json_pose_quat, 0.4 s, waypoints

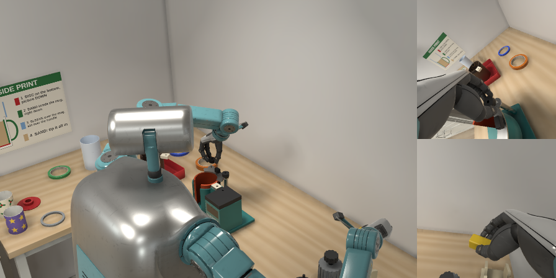R 537 -301 242, 29 59 -76, 95 -25 17, 19, tips 15 29 124, 21 62 125, 4 62 125. L 525 396 187, 0 -1 -100, 23 -97 1, 20, tips 15 -29 124, 24 -63 125, 6 -64 125. Base. Camera -453 -963 1172, 51 72 -47, 80 -60 -5
{"right": {"position": [0.537, -0.301, 0.242], "rotation": [0.143, -0.725, -0.593, -0.319], "gripper": 0.019, "thumb": [0.015, 0.029, 0.124], "index": [0.021, 0.062, 0.125], "middle": [0.004, 0.062, 0.125]}, "left": {"position": [0.525, 0.396, 0.187], "rotation": [0.003, 0.993, 0.116, 0.002], "gripper": 0.020, "thumb": [0.015, -0.029, 0.124], "index": [0.024, -0.063, 0.125], "middle": [0.006, -0.064, 0.125]}, "base": [0.000, 0.000, 0.000]}

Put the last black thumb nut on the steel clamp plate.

{"right": {"gripper": 0.004, "thumb": [0.017, 0.045, 0.119], "index": [0.020, 0.054, 0.123], "middle": [0.005, 0.056, 0.123]}, "left": {"position": [0.526, 0.405, 0.174], "rotation": [0.000, 0.991, 0.131, 0.001], "gripper": 0.005, "thumb": [0.016, -0.044, 0.120], "index": [0.023, -0.057, 0.123], "middle": [0.006, -0.057, 0.122]}}
